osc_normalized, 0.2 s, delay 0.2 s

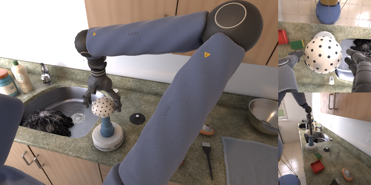R 547 -41 1175, -1 0 -100, 0 100 0, 135, tips 0 -80 177, 15 78 178, -15 78 178. Camera -21 -344 1748, 77 17 -62, 24 -97 2

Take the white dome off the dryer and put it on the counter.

[0.009, 0.000, -0.007, -0.002, -0.011, 0.028, -0.72, 0.000, 0.031, 0.000, 0.000, -0.019, -0.001, 0.000, -0.019, -0.001]
